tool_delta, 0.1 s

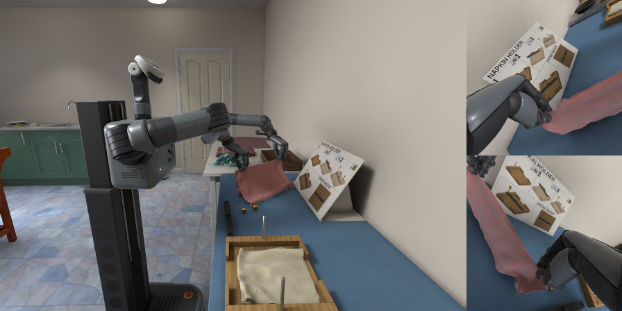R 45 340 1068, 6 100 -8, 92 -9 -39, 0, tips 17 32 123, 23 46 123, 6 47 125, -13 48 121. L 273 341 1274, 7 99 -7, -74 10 67, 0, tips 15 -35 124, 24 -48 124, 6 -50 126, -13 -48 121. Base. Camera 502, 0 25 97, 100 0 0

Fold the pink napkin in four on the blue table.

R519455509504502492500t504529488i499483491m500490495r500500500 L494549509494499499500t507463483i498518491m500512493r500500500 B500500500
